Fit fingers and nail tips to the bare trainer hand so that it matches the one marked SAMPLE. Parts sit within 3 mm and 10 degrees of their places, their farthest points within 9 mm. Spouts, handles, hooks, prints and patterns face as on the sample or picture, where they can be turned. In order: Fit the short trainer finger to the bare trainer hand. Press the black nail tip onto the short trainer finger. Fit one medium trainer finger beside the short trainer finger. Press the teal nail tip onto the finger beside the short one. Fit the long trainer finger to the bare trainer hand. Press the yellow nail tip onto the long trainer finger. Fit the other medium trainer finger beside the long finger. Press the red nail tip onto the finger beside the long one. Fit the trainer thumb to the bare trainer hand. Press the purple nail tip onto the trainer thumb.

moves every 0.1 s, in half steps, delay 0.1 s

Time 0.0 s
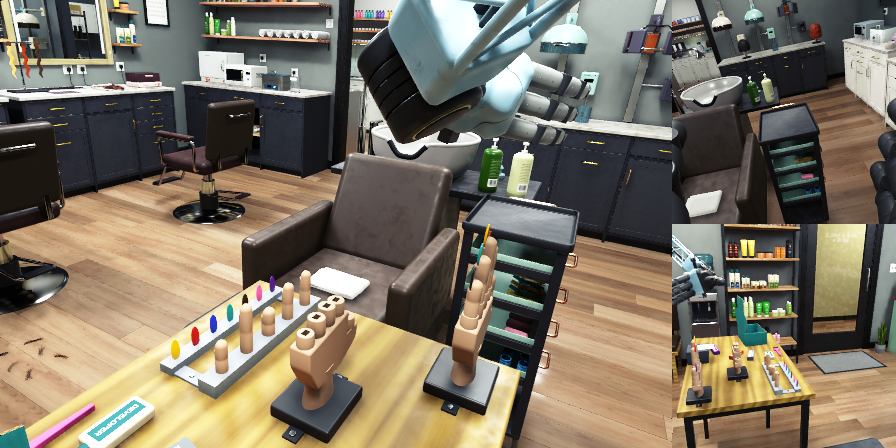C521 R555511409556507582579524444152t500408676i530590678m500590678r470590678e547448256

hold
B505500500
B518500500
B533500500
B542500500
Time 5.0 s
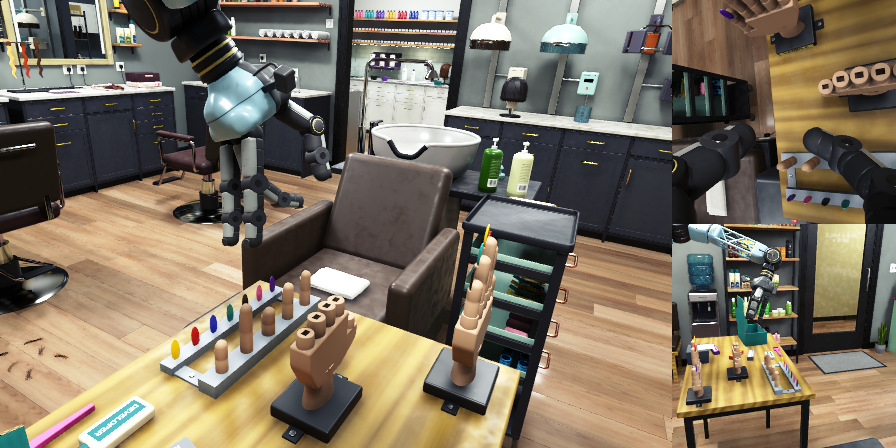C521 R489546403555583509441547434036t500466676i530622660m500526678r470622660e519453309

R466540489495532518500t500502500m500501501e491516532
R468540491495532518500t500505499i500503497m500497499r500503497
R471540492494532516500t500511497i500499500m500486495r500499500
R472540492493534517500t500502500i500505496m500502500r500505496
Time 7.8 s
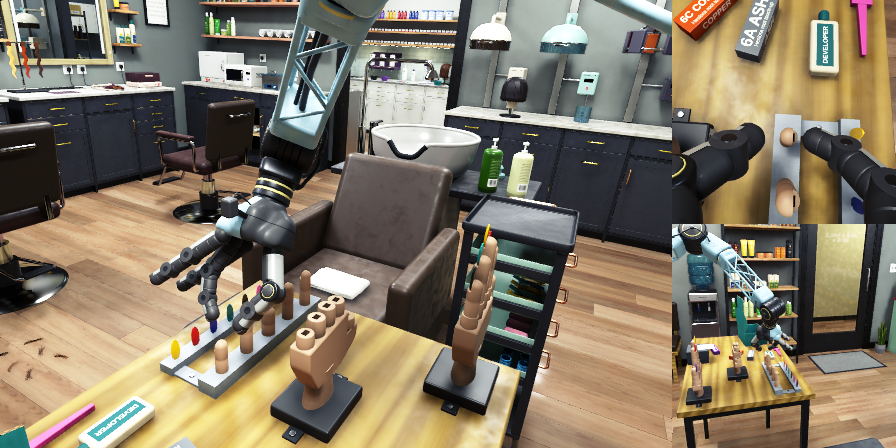C521 R464593394472582450413500549030t500472676i530625657m500526678r470625657e518465344

R490522495500502500500e490520495
R493552496e484538501
R496562499
R498554501
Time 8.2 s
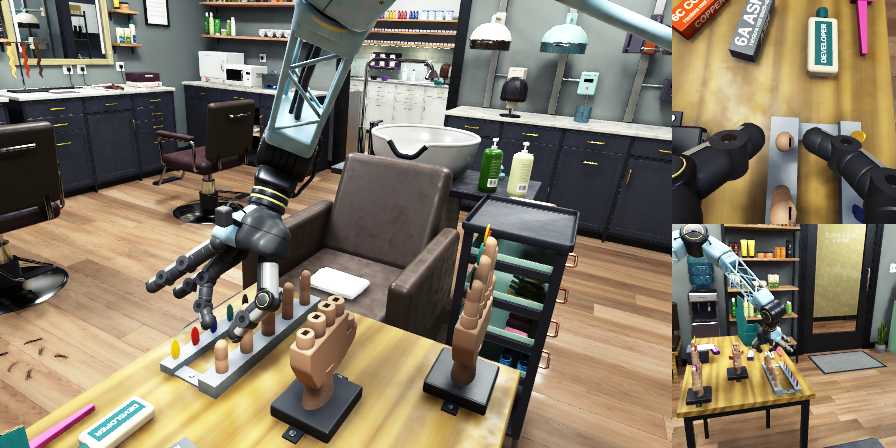C521 R462598393471582450413500550030t500472676i530625657m500526678r470625657e516469344

R500538500
R502526499
R501514502
hold
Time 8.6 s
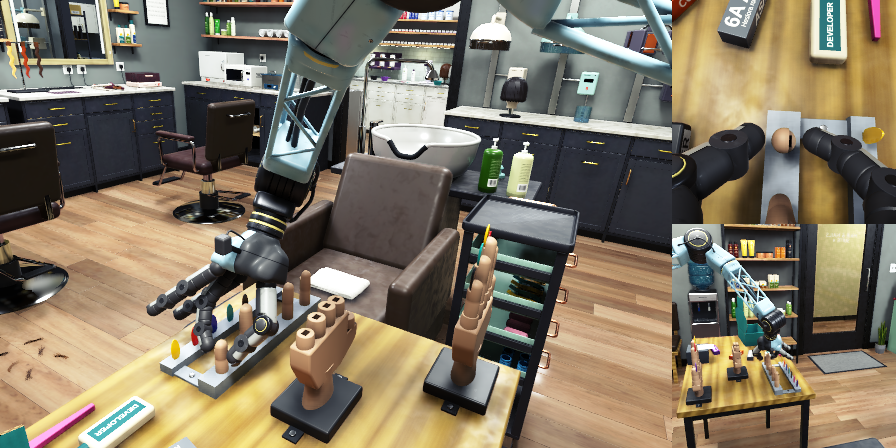C521 R462607393471582450413500550030t500472676i530625657m500526678r470625657e515475347

R500500500
hold
Rt500501500m500499500
Rt500505500m500495500
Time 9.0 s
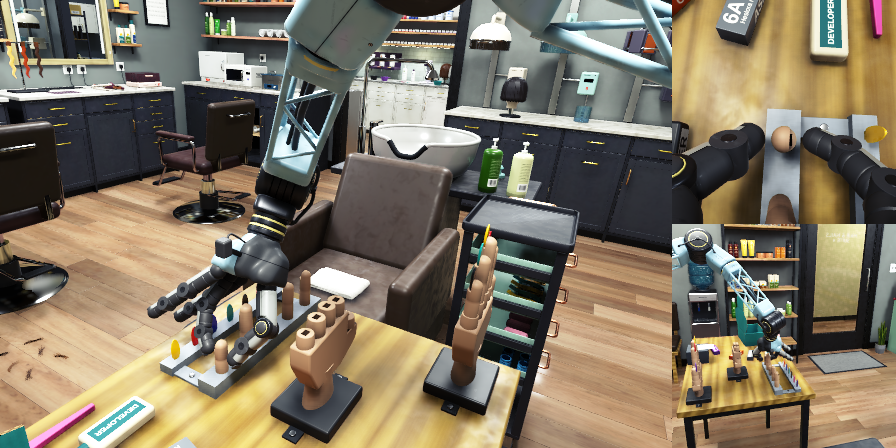C521 R462608393471582450413500550030t500472676i530625657m500526678r470625657e515475347

R502500499
Rm500495500
Rt500505500m500495500
Rm500495500
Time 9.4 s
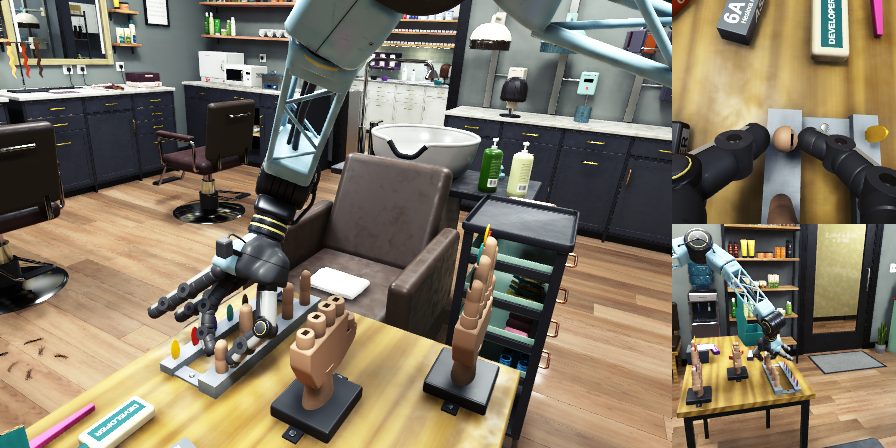C521 R462608393471582450414500550021t500477676i530625657m500521678r470625657e515475347

Rt500504500m500495500
Rt500503499i500499500m500494498r500499500
Rt500511495i500496503m500482492r500496503
Rt500518492i500493506m500471486r500493506
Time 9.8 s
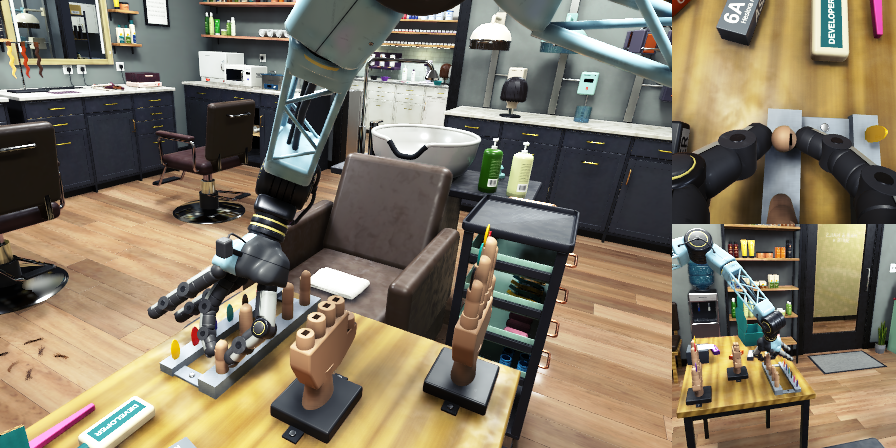C521 R462608393471582450414500550016t500479676i530624658m500518678r470624658e515475347

R500496500t500520491i500492506m500469484r500492506
R500484500t500520491i500492506m500469484r500492506
R502470499i500492506r500492506e502482487
R509450495i500492505m500469485r500492505e506466479
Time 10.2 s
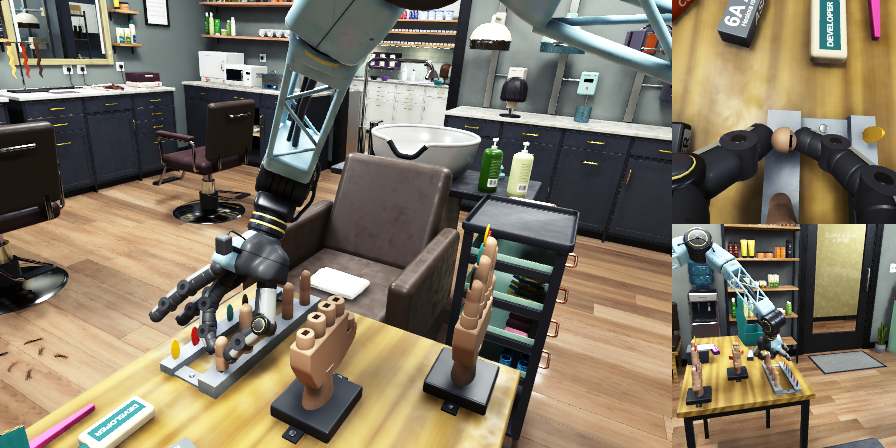C521 R462606393471582450414500550013t500480675i530615665m500517677r470615665e515474347

R517436489i500492505r500492505e514448477
R532424480i500492505r500492505e522430470
R546418472i500492505r500492505e529422464
R555418467i500492505r500492505e532418461
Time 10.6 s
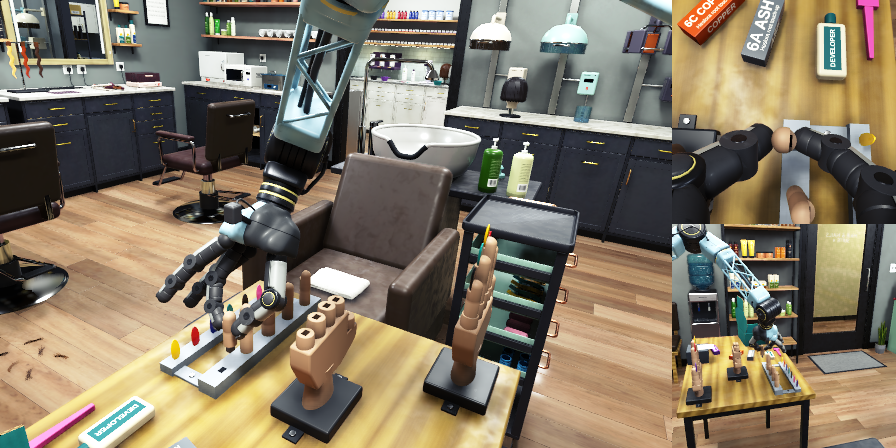C521 R467591390471582451414500551013t500480675i530606671m500517677r470606671e518464341

R558420464i500492504r500492504e536420460
R562424463e540422461
R566430462e543424462
R566436462i500497501r500497501e544430464
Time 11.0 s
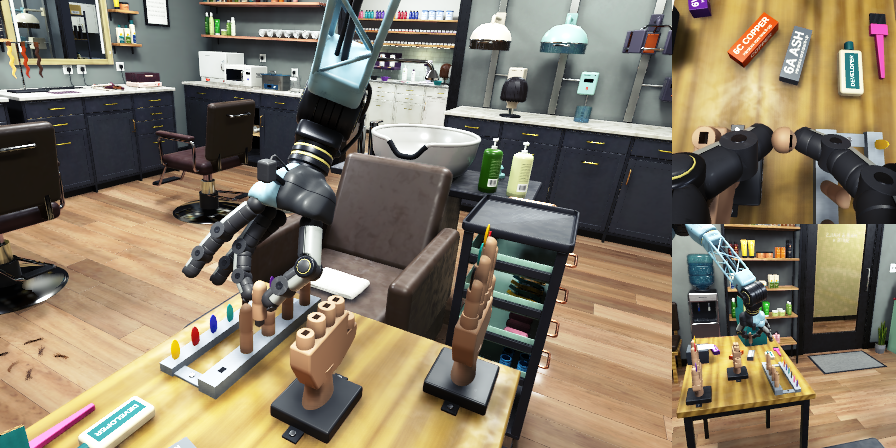C521 R480575382470582451414499551013t500480675i530597675m500517677r470597675e526446333

R560448463e543440468
R551474468e529462479
R539498478
R521518487
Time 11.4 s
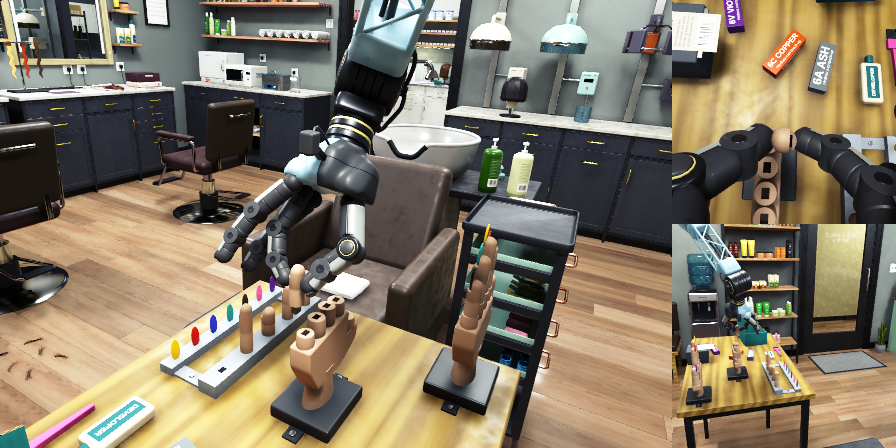C521 R492566375470582451414499551013t500480675i530595676m500517677r470594676e535433326

R505522496499500498500
R500516500
hold
hold
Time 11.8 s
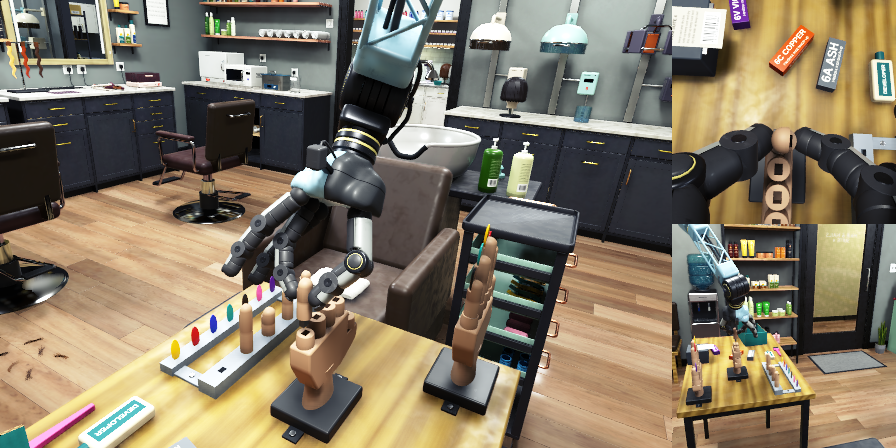C521 R493570374471582450414500551013t500480675i530594676m500517677r470594676e534433326

hold
hold
R502504499500496500500
R501508498501494502500
R501512498501494502500
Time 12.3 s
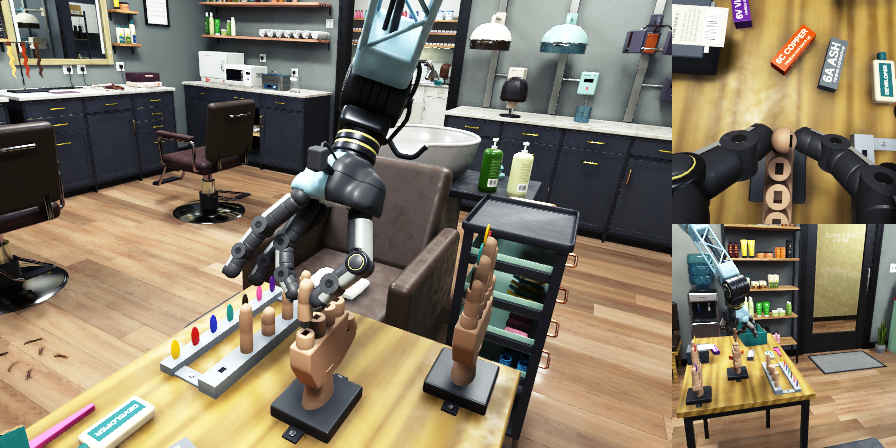C521 R494570374472582450413500549013t500480675i530594676m500517677r470594676e534434327

R501512498
R502510499
R500510500
R500512500
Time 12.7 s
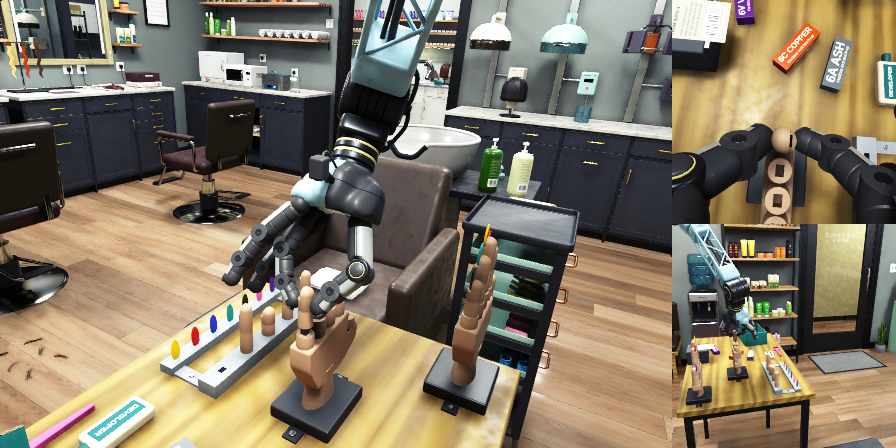C521 R494573374472582450412499547013t500480675i530594676m500517677r470594676e533435328

R500514500
R499514498
R499514498e491512497
R499516498
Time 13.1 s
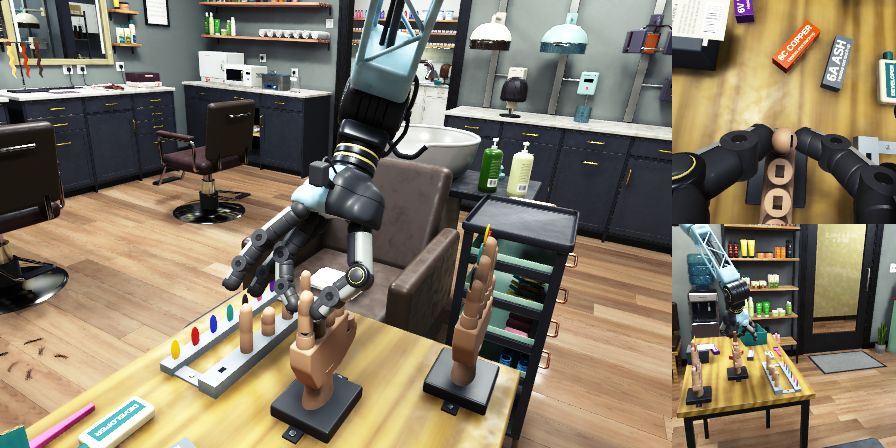C521 R494574374472582449412499547013t500481675i530594676m500517677r470594676e532436329

R499518498
R500520500
R500520500
R499522498
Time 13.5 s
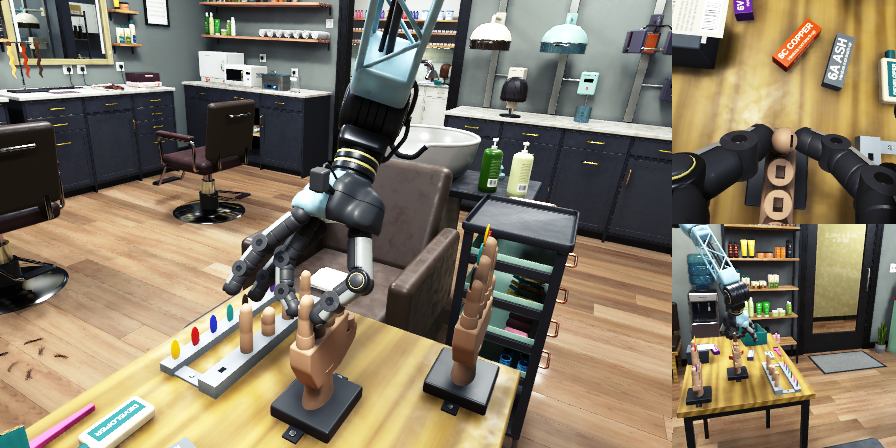C521 R494576374472582449412499547013t500481674i530594676m500517677r470594676e531438329

R499522498
R498500501500500500500
R498500501
hold
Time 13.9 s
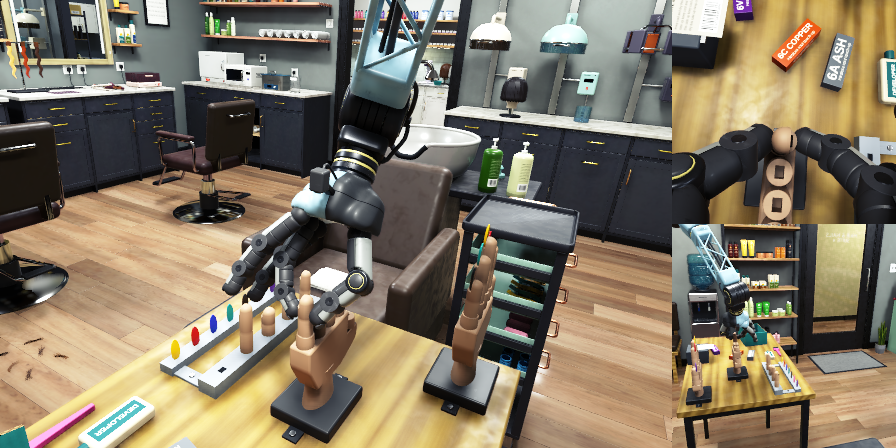C521 R493576374472581449412499547013t500480675i530594676m500517677r470594676e531438329

hold
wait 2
Rm500470486
R502502499501500498500t500509497m500485495
R502500499t500499500m500499500
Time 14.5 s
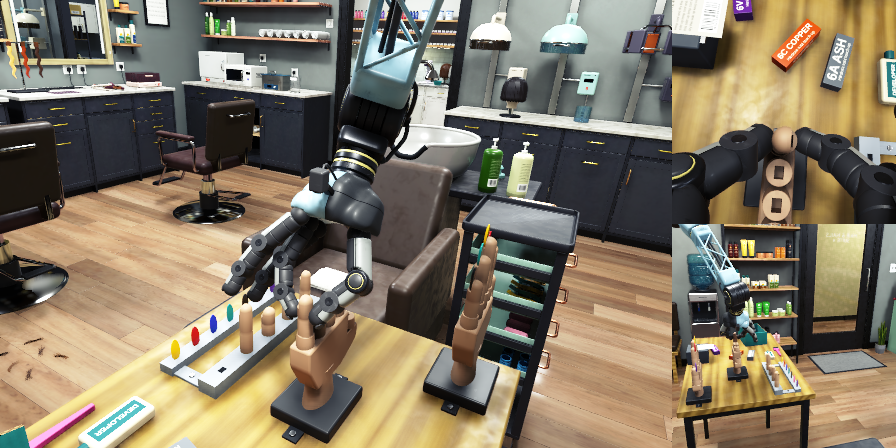C521 R494576374472581449412499547013t500481675i530594676m500517677r470594676e531438329

Rm500501500
R500498500t500499500
R500482500
R500464500t500499500m500500499
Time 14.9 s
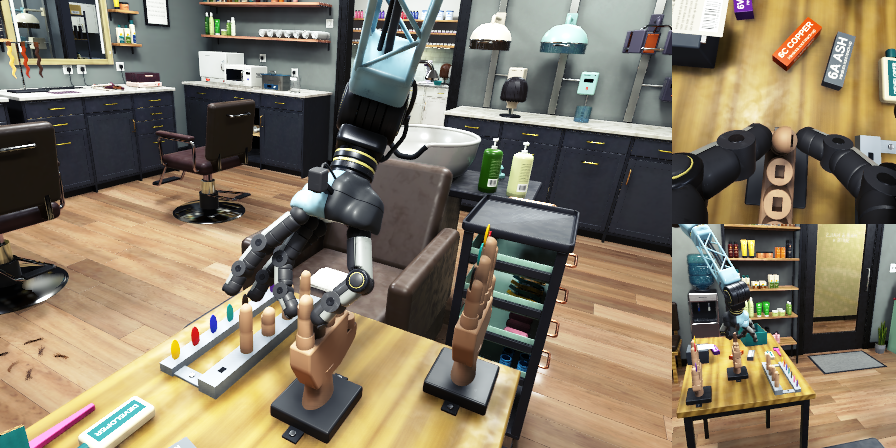C521 R494576374473582450412500547018t500478675i530594676m500519678r470594676e531437328

R502452499t500497499m500502499e521472485
R500454500e518474484
R500472500t500497500i500513494m500504500r500513494e512486492
R500490500t500498501i500517491m500503501r500517491e504496499
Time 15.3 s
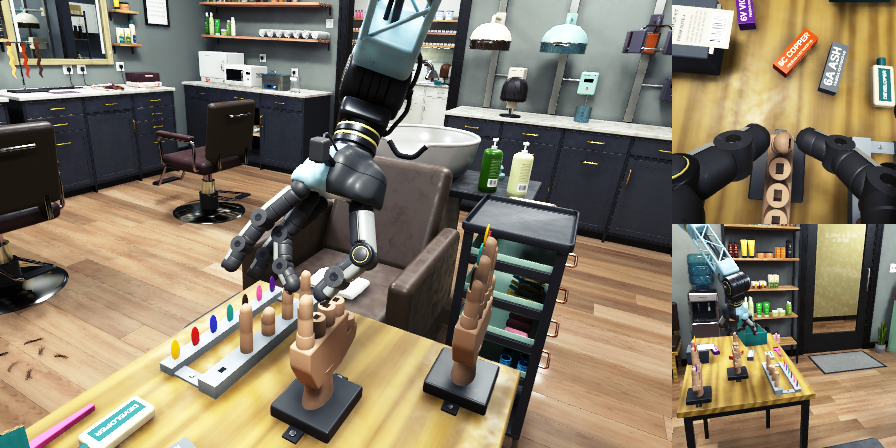C521 R494566374472582450412499547021t500476674i530595676m500521677r470595676e535432326

Rt500498501i500520488m500503501r500520488
Ri500516489r500516489
R499500502t500500501i500515488m500500501r500515488
R493494517t500503501i500510492m500496501r500510492
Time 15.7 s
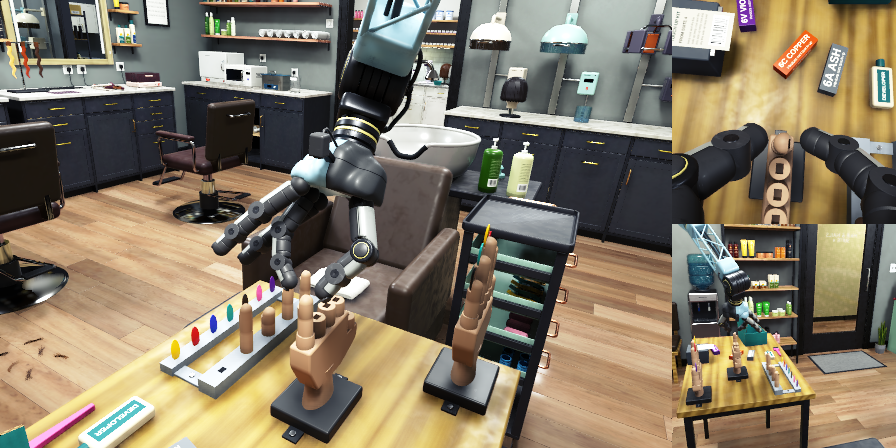C521 R494566374473582450412499547026t500474675i530617663m500524678r470617663e536431326

R484492532m500495500
R474504554t500505500m500495500
R467518572t500503499i500499501m500495498r500499501e470548547
R461530585t500507497i500496503m500489496r500496503e465562556
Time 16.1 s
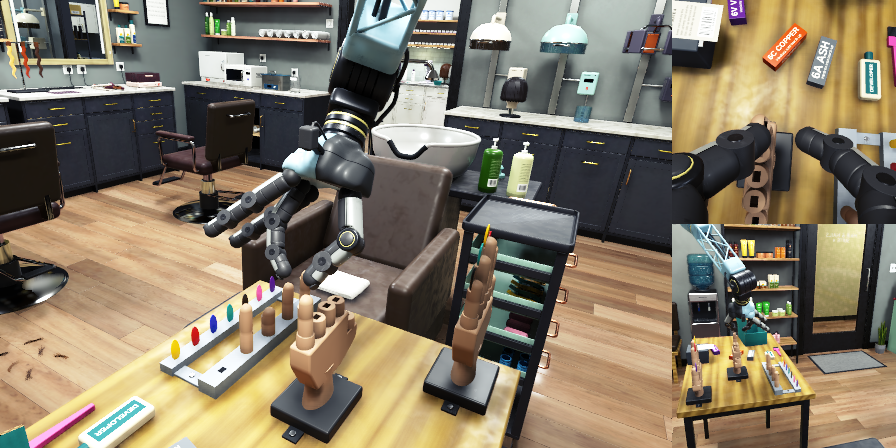C521 R489566382473582450412500547018t500478676i530625657m500519678r470625657e534434330

R457536588501502502500t500501500i500499500m500499500r500499500e467568564
R459540587501504502500t500503499i500499500m500496499r500499500e472570567
R459544587t500499501i500503498m500505502r500503498e476572568
R459548587t500499501e479576569
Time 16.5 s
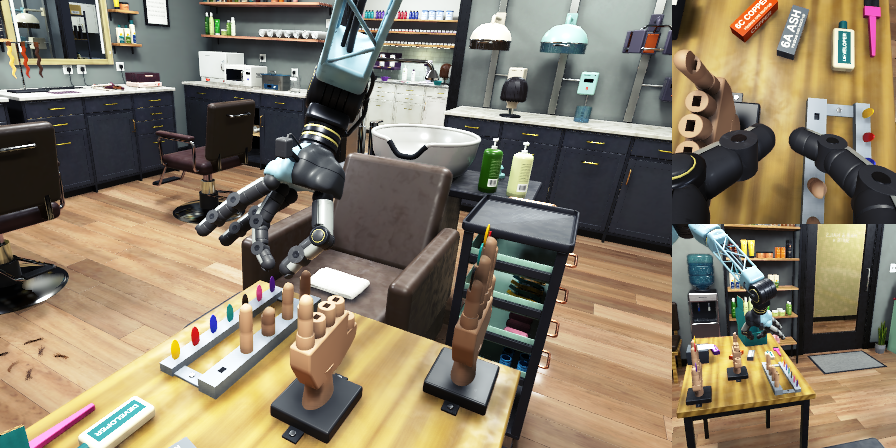C521 R481574401473582450412500548010t500481675i530623658m500514677r470623658e527449343

R459548587500504500500e485578569
R461550585e490580570
R460554583e496582570
R461558580e500586571
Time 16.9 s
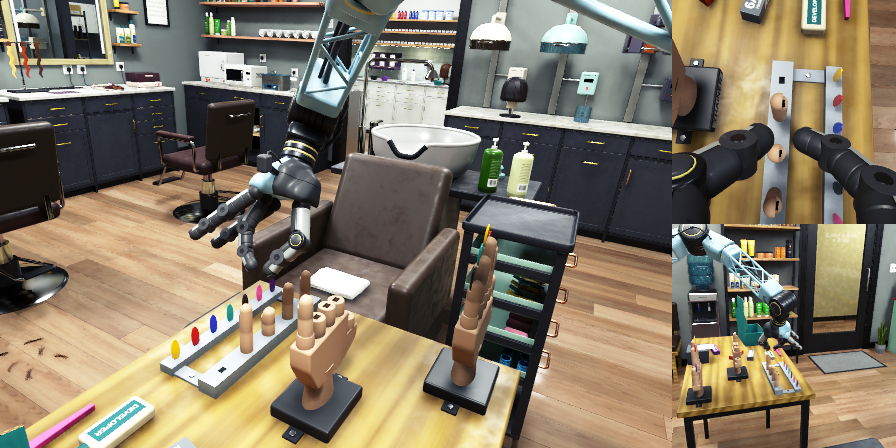C521 R472584419473582449413501549015t500480676i530625657m500517678r470625657e523466358

R463560580501504502500e508588569
R467562570e509592564
R472564559e512586555
R482562537e509568537
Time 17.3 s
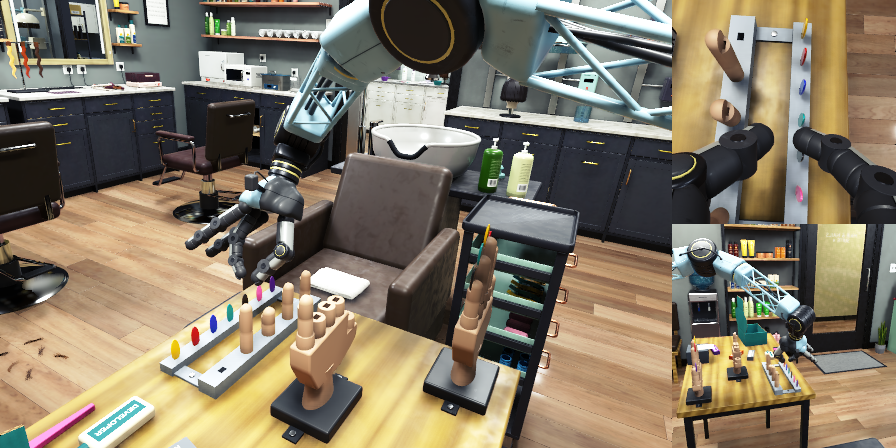C521 R465598435473582449413502550015t500480676i530625657m500518678r470625657e524486373

R491558517e506548519
R495544504e502528508
R498530501e499518502
R500516500
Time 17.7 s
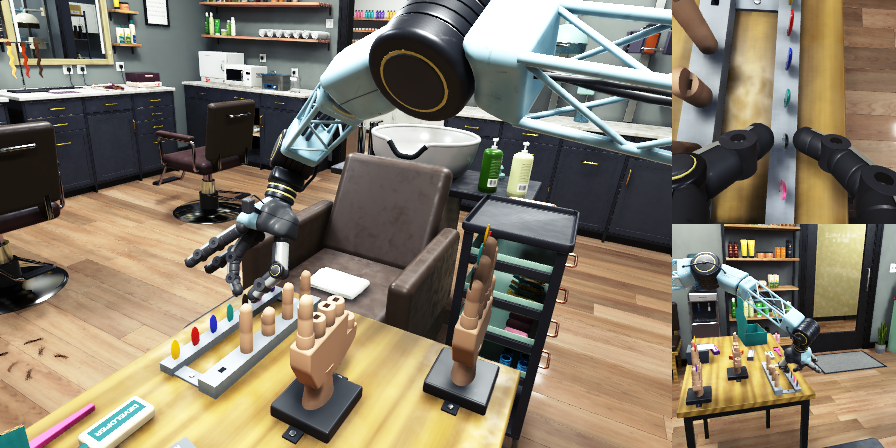C521 R462609439472582450413501550015t500480676i530625657m500518678r470625657e526499380

hold
hold
hold
hold
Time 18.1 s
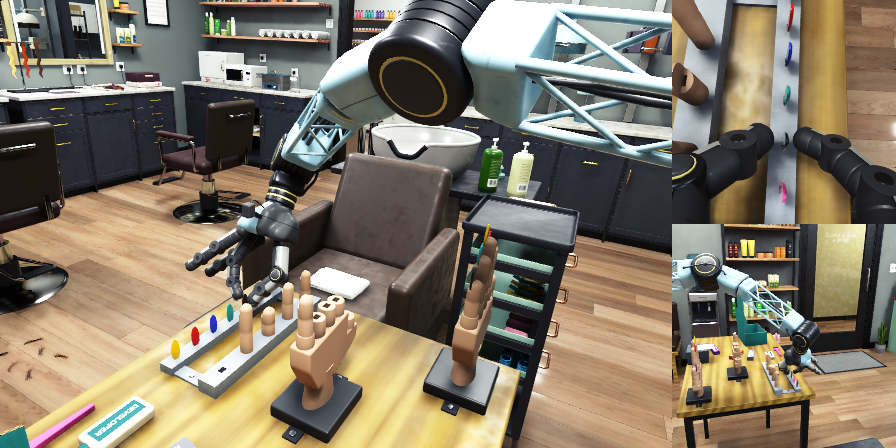C521 R463610439471582450414500550015t500480676i530625657m500518678r470625657e525500380

Rt500502500m500499500
R500498500t500505500m500496500
hold
Rt500505500m500495500
Rt500505500m500495500
Rt500505500m500495500
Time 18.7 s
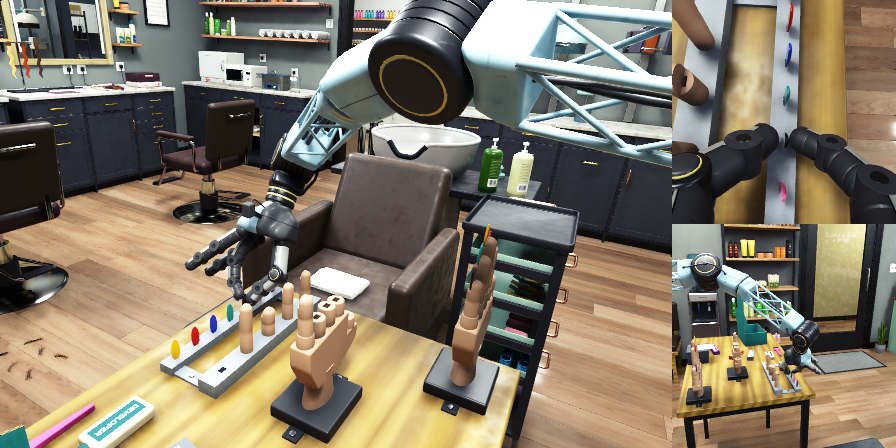C521 R462610439471582450414500550007t500484676i530625657m500514678r470625657e525500380

Rt500505500m500495500
Rt500501500m500499500
Rt500507496i500498502m500487494r500498502
Rt500515492i500494505m500475487r500494505
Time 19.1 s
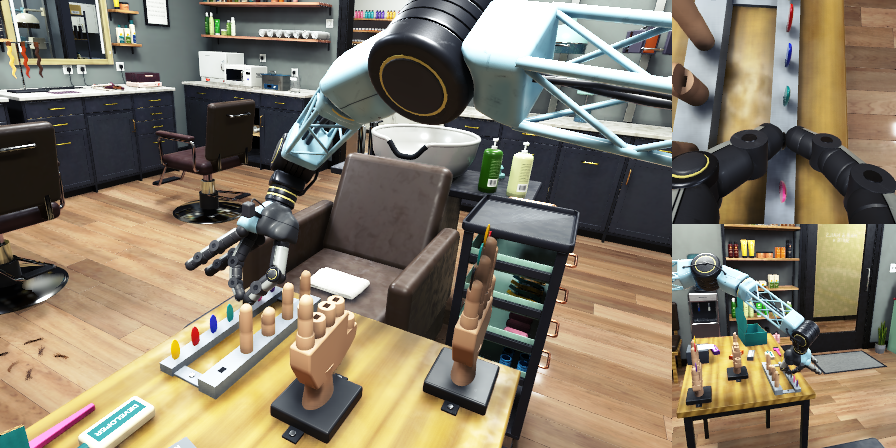C521 R462610439471582450414500550000t500487676i530625657m500511679r470625657e525500380

R502496499t500520489i500492507m500468481r500492507
R502484499i500492506m500470482r500492506
R503468497t500520490i500492506m500469482r500492506
R509450483i500492506r500492506
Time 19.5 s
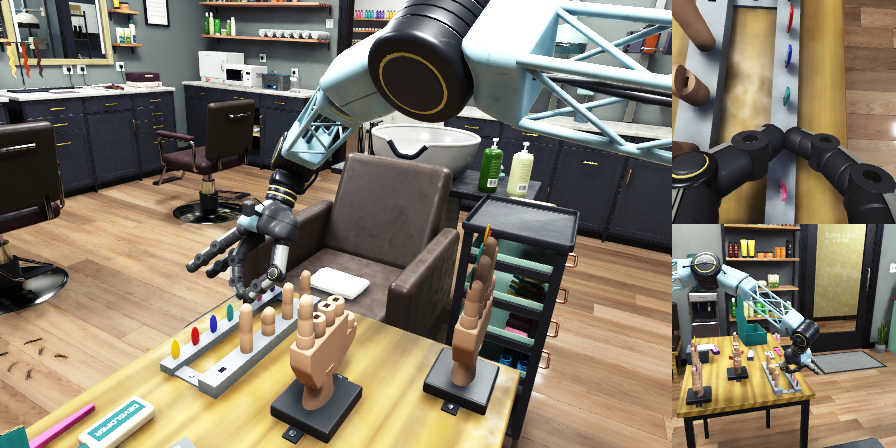C521 R462608439471582450414500550000t500489675i530618663m500509677r470618663e525499379

R514436464t500519491i500492505r500492505
R521424444502500501500i500492505r500492505e486404438
R529424429503502503500i500493504r500493504e488394424
R533426421503502503500i500492504r500492504e497390421
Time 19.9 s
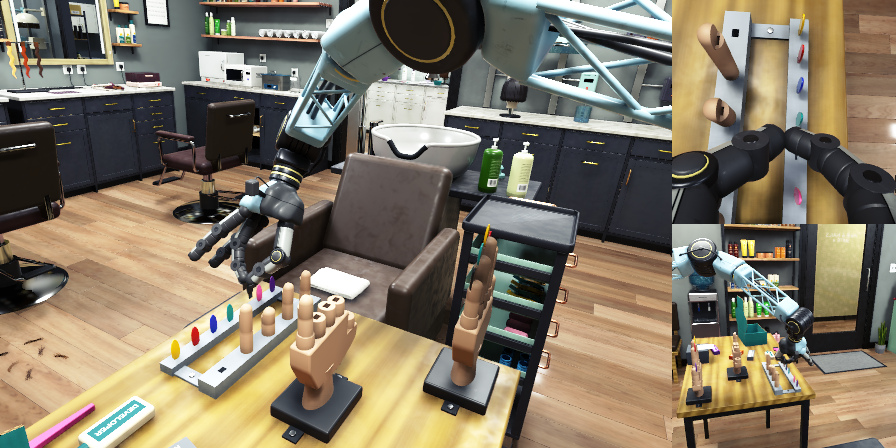C521 R466596432470582451414499551000t500489675i530607670m500509677r470607670e524483371

R534428419501500504500e504398424
R534430419501500504500i500494503r500494503e511402424
R536434416503500503500i500494503r500494503e519404423
R539436413504500505500e525406424
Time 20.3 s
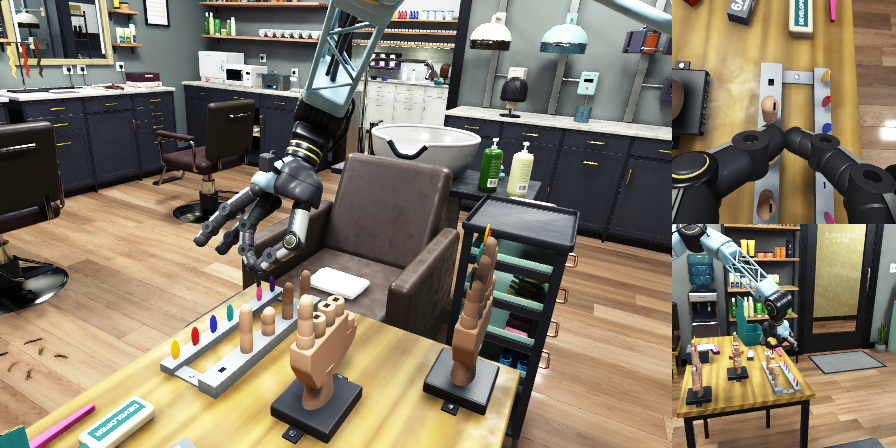C521 R473581415466582453415494552000t500489675i530600674m500509677r470600674e525460355

R539438413504500505500e532410426
R538440411501500504500e537414428
R540444411501500502500e542420431
R539450413501500502500e545426434
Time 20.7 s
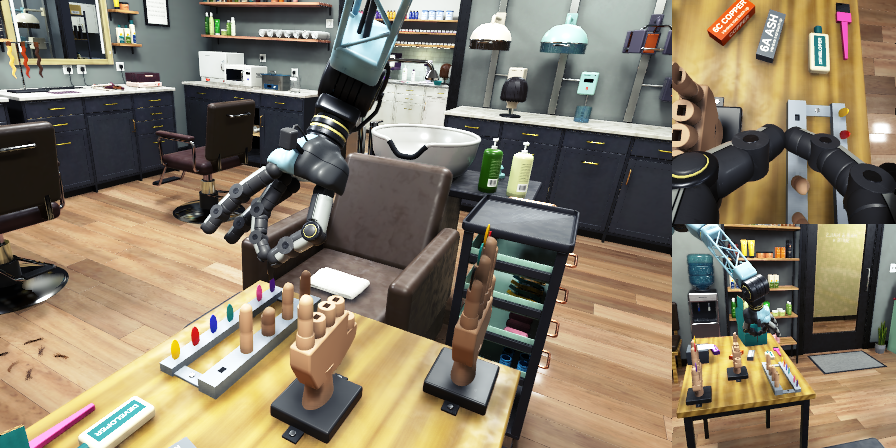C521 R481567396462581456416489553000t500489675i530595676m500509677r470595676e532440338

R538460418e545436441
R534478433500498500500e536454454
R528496448e522472470
R520514469e507492488
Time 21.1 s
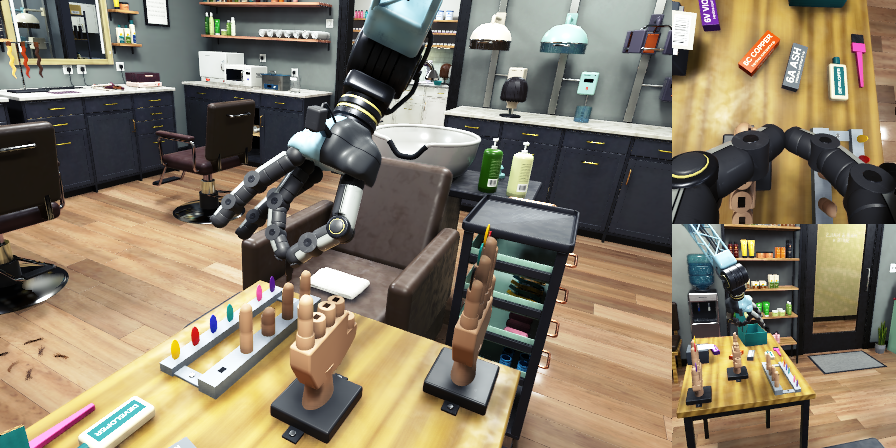C521 R489559379460581457416487553000t500489675i530595676m500509677r470595676e541426326

R511522486e494506500
R506518498
hold
hold
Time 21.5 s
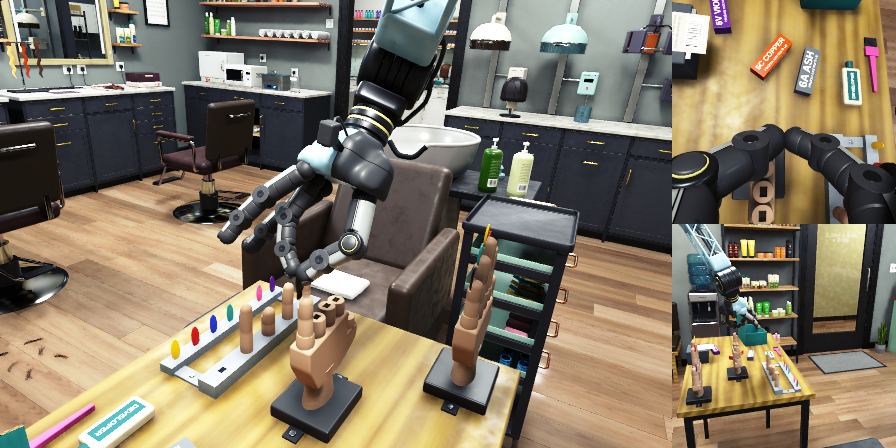C521 R492562375461581456416487553000t500489675i530595676m500509677r470595676e541426325

hold
hold
R501502498
R505504496
R505506496
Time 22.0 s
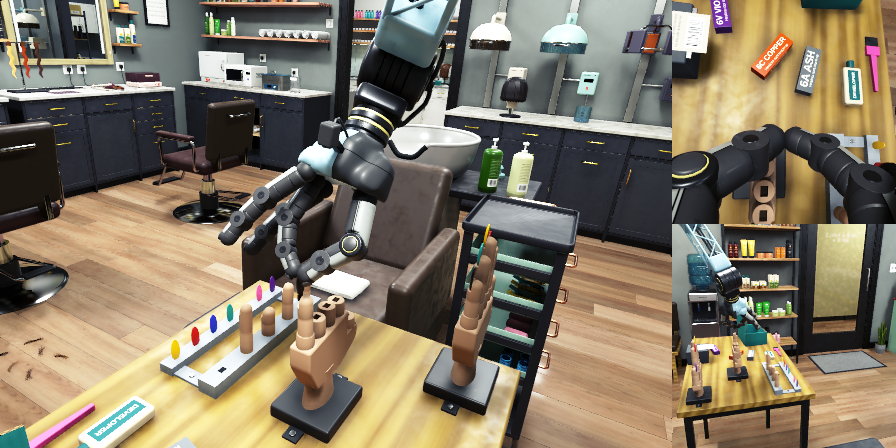C521 R492563375461581456416488552000t500489675i530595676m500509677r470595676e541426325

R504508499
R502510499
R500510500
R500510500
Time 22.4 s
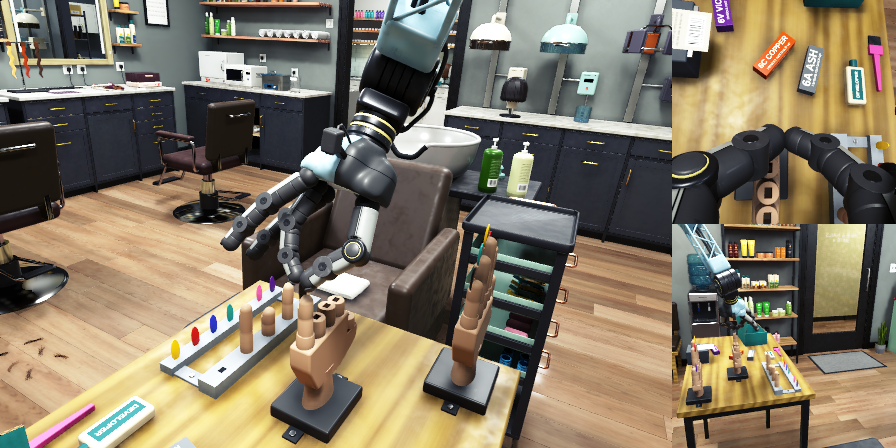C521 R493564374461581456416488552000t500489675i530595676m500509677r470595676e541426325

R502512499
R502514499
R501514498
R501516498
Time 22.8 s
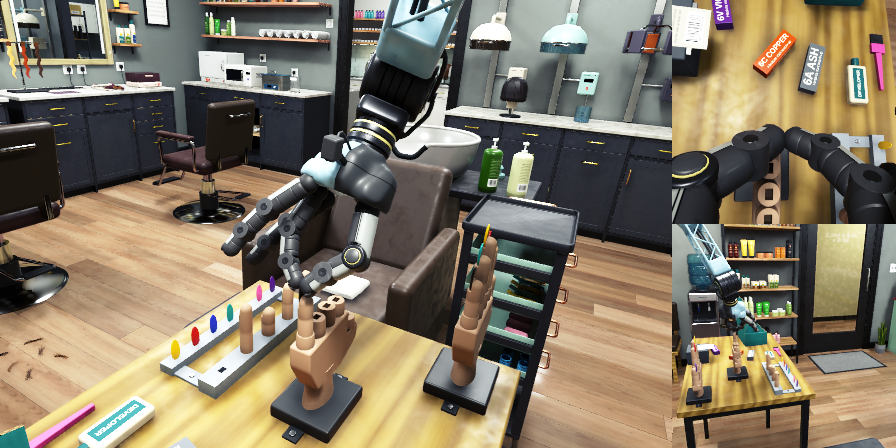C521 R493566374461581456416487552000t500490675i530595676m500509677r470595676e540427326

R500516500
R498500501
R498500501
hold
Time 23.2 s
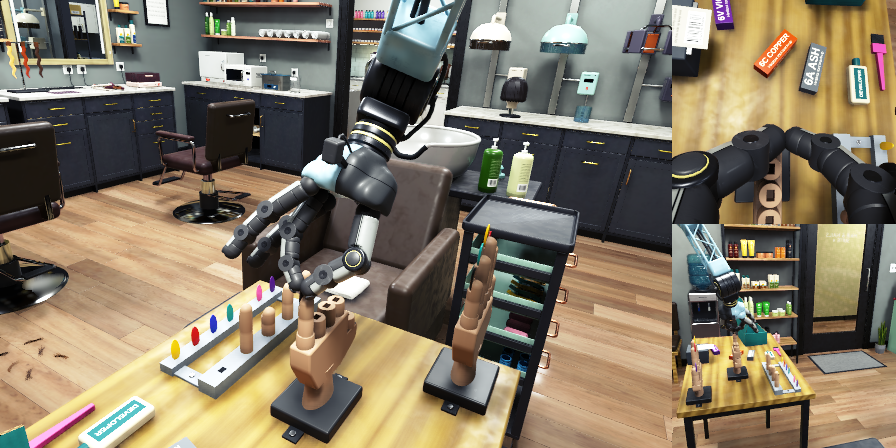C521 R493566374461581456416488552000t500489675i530595676m500509677r470595676e540427326

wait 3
R502500499t500514494m500478489
Rt500504498m500493497
R500498500t500499500m500501500
R500496500
R499480502t500499500
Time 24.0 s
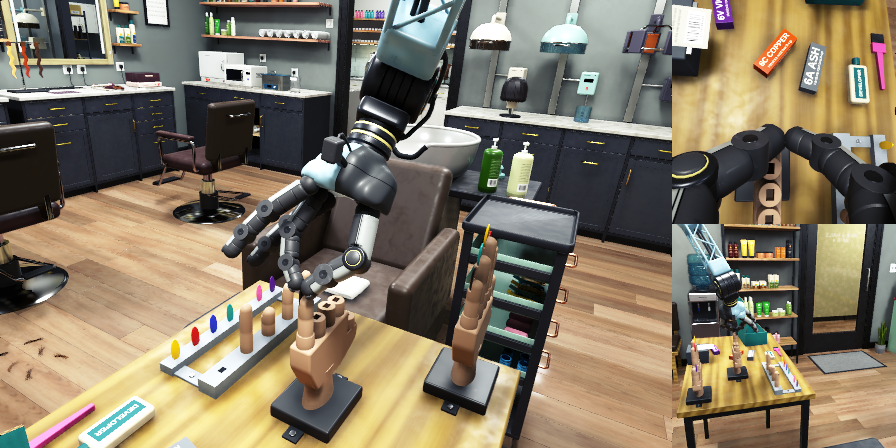C521 R493566374461581456416488552000t500488675i530595676m500511678r470595676e540427326

R498468513t500499500m500500499
R494480543t500497500m500503500
R489506574499500498500t500493500i500511494m500507500r500511494e473536542
R484528594498500494500t500489501i500517491m500511501r500517491e457560559
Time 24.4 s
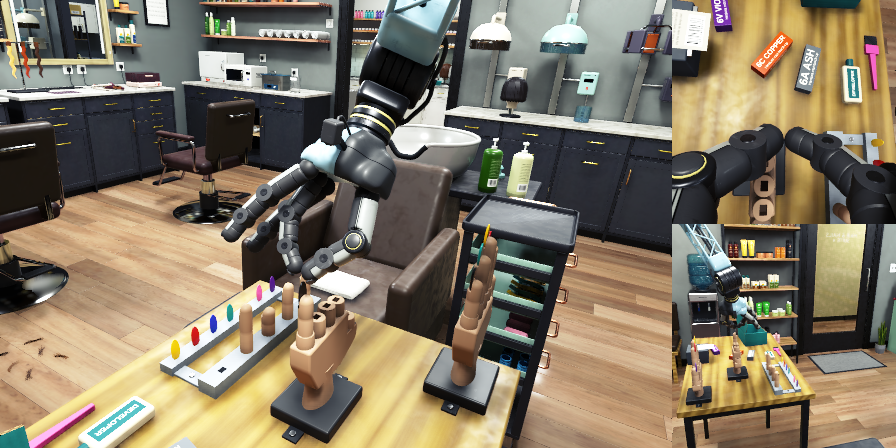C521 R492562378461581457416487552001t500487675i530595676m500511677r470595676e542426327

R483538597496498495500t500487501i500517490m500512501r500517490e456570569
R483544597496498495500t500489500i500516489m500510500r500516489e460576577
R485550596496498495500t500493500i500512491m500506500r500512491e465580577
R484554593496500495500i500511492r500511492e471582578
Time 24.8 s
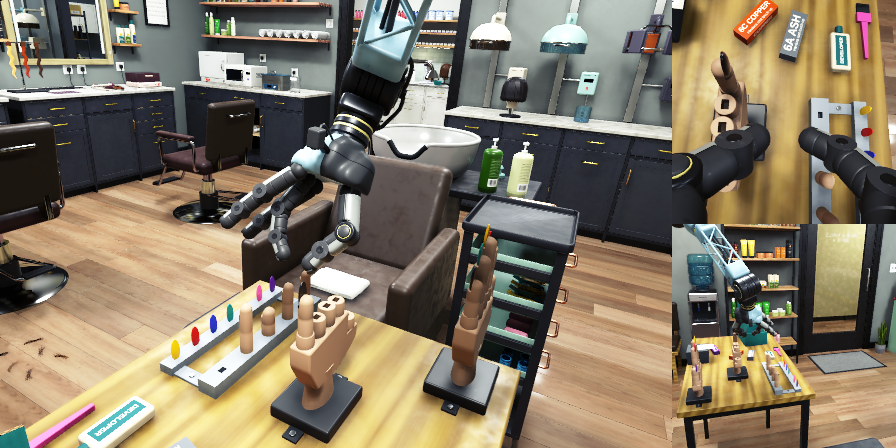C521 R489569398465582454415492551026t500475676i530613666m500524678r470613666e533440341

R485558590496500495500e477584578
R485562588498500494500i500503497r500503497e483586576
R486566586499498496500e489588574
R486568573499500498500i500502498r500502498e493586567
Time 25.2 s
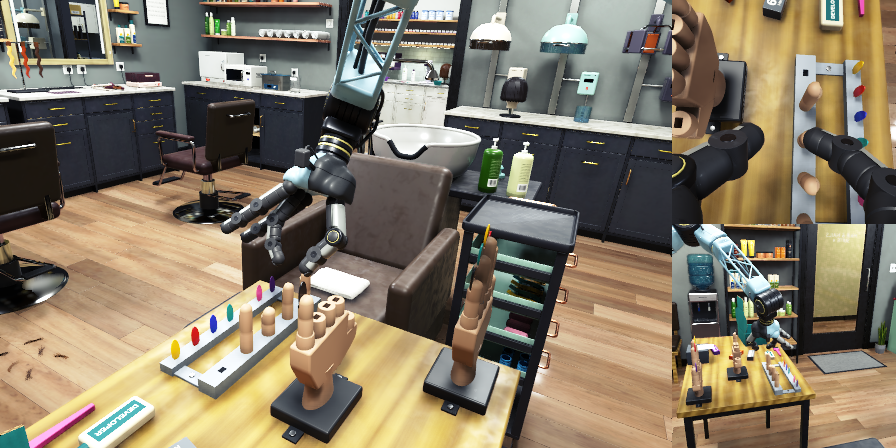C521 R486582418470582451414498550031t500472676i530623659m500526678r470623659e527459358

R491570559500500500500i500504497r500504497e494582558
R494566535500500500500
R496560514i500502498r500502498
R499546502
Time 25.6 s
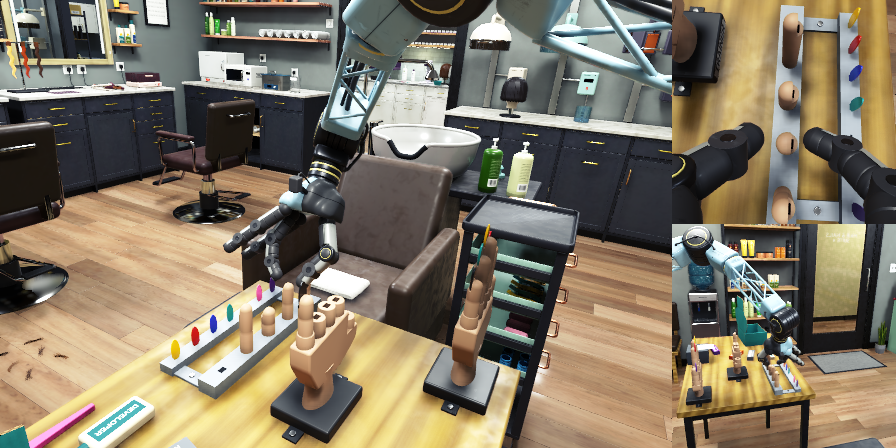C521 R484596431472582449413501549032t500471676i530624658m500526678r470624658e526477371

R499532498
R500516500
hold
hold
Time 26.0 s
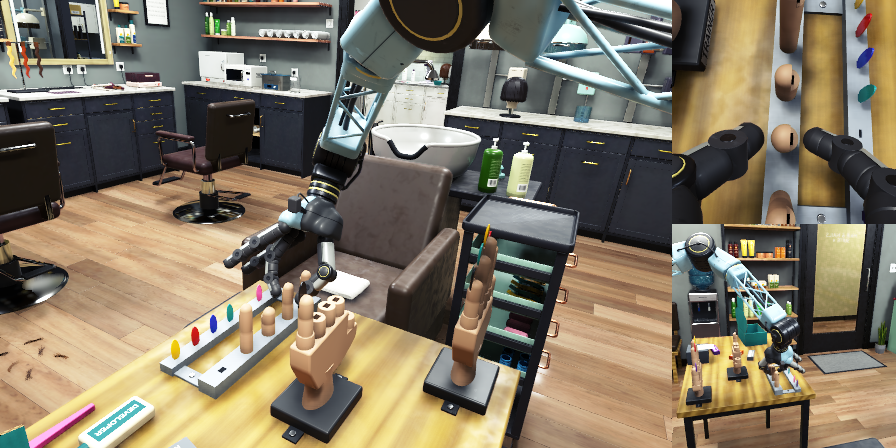C521 R483604431472582450413501550032t500471676i530625657m500526678r470625657e526481373

hold
Rt500502500m500499500
R499500498t500505500m500495500
hold
Rt500505500m500495500
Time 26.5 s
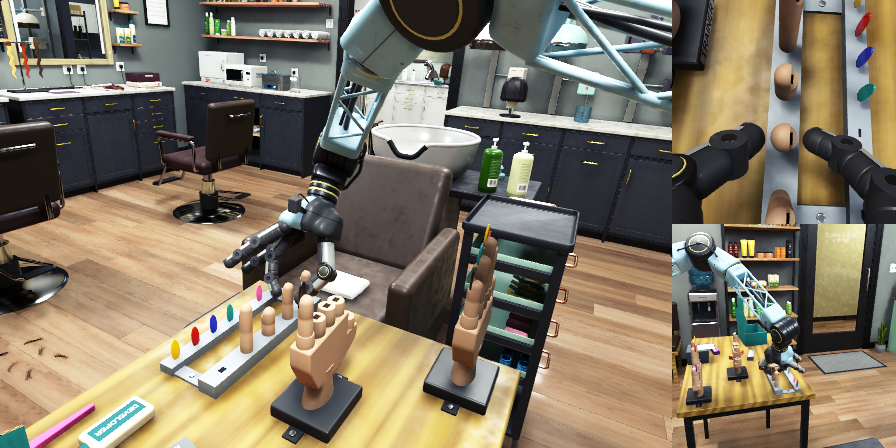C521 R483604431472582450413500550029t500473676i530625657m500525678r470625657e526481373

Rt500505500m500495500
Rt500505500m500495500
Rt500505500m500495500
Rt500504498i500499501m500493497r500499501
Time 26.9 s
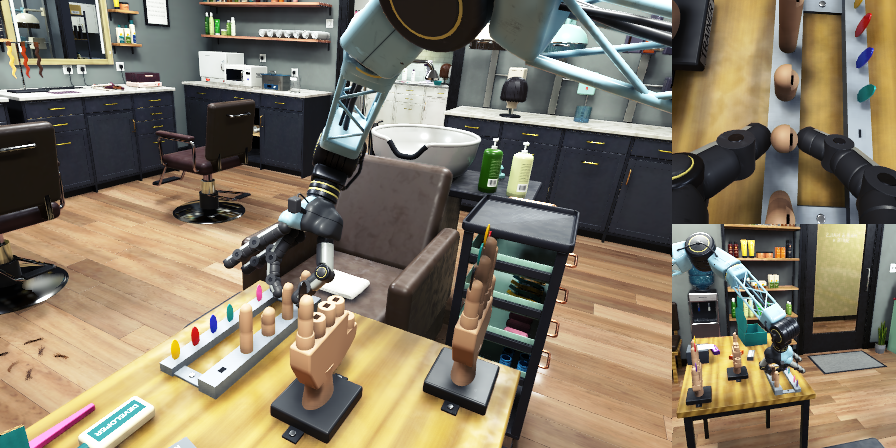C521 R483604431472582450413500550019t500478676i530625657m500520678r470625657e525481373

Rt500512495i500494505m500481492r500494505
Rt500519491i500493506m500470485r500493506
R500496500t500521490i500493506m500469484r500493506
R500484500t500521491i500492506m500468485r500492506
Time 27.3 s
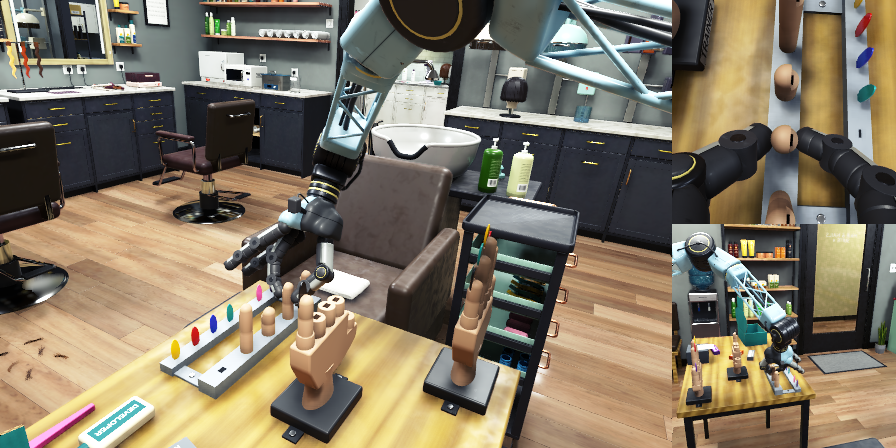C521 R483604431472582450413500550015t500480675i530620661m500518677r470620661e525481373

R501470498i500492506r500492506
R504452486i500492506r500492506e499464477
R508436472i500492505r500492505e497448463
R511426453i500492505r500492505e502428449
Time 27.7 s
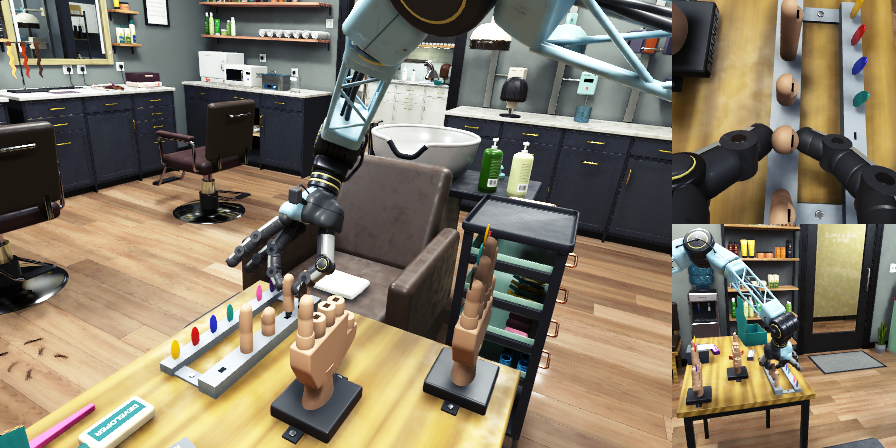C521 R484598430472582450413500550015t500480675i530612667m500518677r470612667e526476371

R517424437e505418440
R520428427i500494503m500468484r500494503e510416434
R520430421e513418431
R522434418i500495502r500495502e517422430
